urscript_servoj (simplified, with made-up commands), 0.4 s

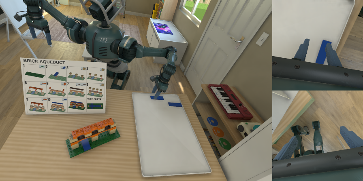R joints 148 47 -116 108 -49 98 -126, 359 -211 1074, 0 0 -100, 0 -100 0, 110. L joints 91 132 -83 123 -77 92 -63, 171 505 874, 11 -15 -98, -83 -56 0, 43. Torso joints 266. Base. Camera 923 599 1526, -72 -22 -66, -42 89 17
right: servoj([2.5910, 0.8177, -2.0282, 1.8791, -0.8482, 1.7059, -2.1909])
right: rq_move(0)
left: servoj([1.5839, 2.3017, -1.4443, 2.1545, -1.3401, 1.6048, -1.1072])
left: rq_move(156)
set_torso([0.266])
set_base([0.000, 0.000, 0.0000])

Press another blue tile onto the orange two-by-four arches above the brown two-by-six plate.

right: servoj([2.5885, 0.8199, -2.0306, 1.8865, -0.8525, 1.6993, -2.1887])
left: servoj([1.6170, 2.4532, -1.5460, 2.1229, -1.3778, 1.5939, -1.3545])
set_torso([0.269])
set_base([0.000, 0.000, -0.0001])
